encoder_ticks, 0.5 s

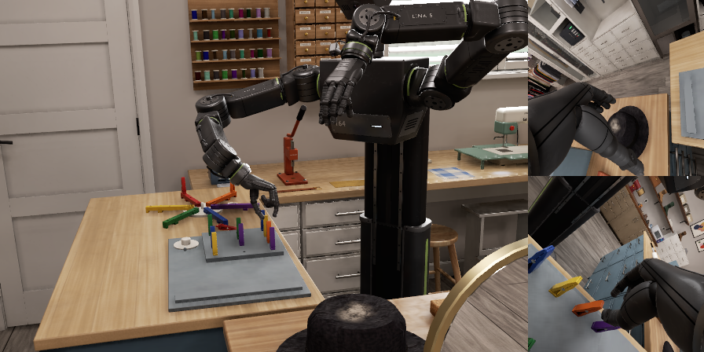R joints 71 48 -92 98 123 -66 -107, 415 -109 99, 8 27 -96, -74 66 12, 12, tips 12 22 104, 13 56 106, 5 37 62, -8 33 55, -18 33 50. L joints 134 47 -117 107 88 -68 60, 538 184 395, 0 0 -100, -100 0 0, 81, tips 13 10 103, 18 -89 104, 3 -90 105, -11 -90 102, -24 -88 86. Torso joints 873. Base. Camera 1495 783 557, -74 -62 -24, -63 77 -4
2860,2589,998,3164,3445,1299,834,12,12,22,104,13,56,106,5,37,62,-8,33,55,-18,33,50,3576,2579,720,3271,3053,1273,2730,81,13,10,103,18,-89,104,3,-90,105,-11,-90,102,-24,-88,86,873,0,0,2048

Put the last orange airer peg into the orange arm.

2838,2580,992,3143,3433,1308,817,11,12,23,104,13,56,105,5,37,62,-8,34,55,-17,33,50,3576,2579,720,3270,3053,1273,2730,81,13,10,103,18,-89,104,3,-90,105,-11,-90,102,-24,-88,86,873,0,0,2048
